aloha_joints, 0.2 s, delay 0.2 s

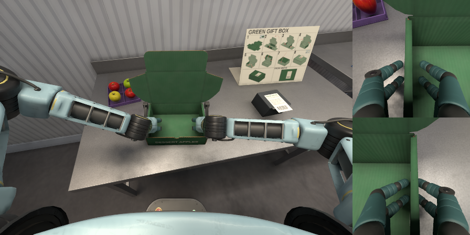R joints 66 45 -95 121 -153 76 -5, 473 -121 32, 59 0 -81, 3 -100 2, 11, tips 19 -12 128, 19 15 129, -19 15 128, -19 -12 128. L joints 100 33 -130 122 -143 64 20, 470 122 31, 58 2 -81, 1 -100 -2, 31, tips 19 24 131, 19 -24 131, -19 -24 131, -19 23 131. Torso joints 672. Base. Head 0 54. Camera 122 1 563, 59 0 -81, 0 -100 0
[1.741, 0.578, -2.271, 2.123, -2.493, 1.112, 0.354, 0.28, 0.019, 0.024, 0.131, 0.019, -0.024, 0.131, -0.019, -0.024, 0.131, -0.019, 0.023, 0.131, 1.158, 0.782, -1.666, 2.118, -2.666, 1.332, -0.082, 0.10, 0.019, -0.012, 0.128, 0.019, 0.015, 0.129, -0.019, 0.015, 0.128, -0.019, -0.012, 0.128, 0.672, 0.000, 0.000, 0.000, 0.002, 0.943]

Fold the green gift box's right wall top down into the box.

[1.688, 0.527, -2.290, 2.105, -2.600, 1.189, 0.431, 0.32, 0.019, 0.026, 0.131, 0.019, -0.026, 0.131, -0.019, -0.026, 0.132, -0.019, 0.026, 0.131, 1.125, 0.753, -1.707, 2.103, -2.799, 1.353, -0.028, 0.30, 0.019, -0.024, 0.130, 0.019, 0.025, 0.130, -0.019, 0.026, 0.130, -0.019, -0.024, 0.130, 0.670, 0.000, 0.000, 0.000, 0.003, 0.943]
